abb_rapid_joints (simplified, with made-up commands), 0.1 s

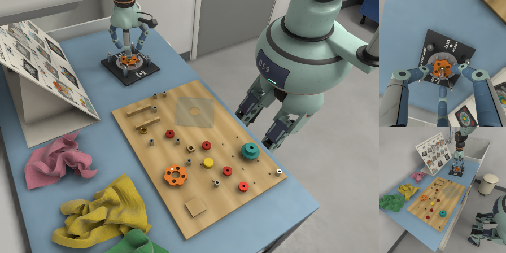R joints 26 38 93 5 43 -31, 477 -243 77, 1 0 -100, 100 3 1, 48, tips 0 -30 146, 23 13 147, -35 20 147. Torso joints 289. Base. Camera 739 479 606, -38 -52 -77, -85 53 6
MoveAbsJ [26.2,38.2,92.6,4.5,42.6,-31.0], v10, fine, tool0;
g_MoveTo 48.4;
Set_thumb [0.0,-29.6,146.2];
Set_index [23.2,13.2,146.5];
Set_middle [-34.9,20.2,146.5];
Set_torso [288.7];
Set_base [0.0,0.0,0.0];

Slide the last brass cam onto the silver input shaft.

MoveAbsJ [23.4,36.0,93.0,3.9,44.2,-26.1], v200, fine, tool0;
g_MoveTo 39.0;
Set_thumb [0.0,-26.2,146.2];
Set_index [23.0,12.9,146.5];
Set_middle [-24.9,14.2,146.5];
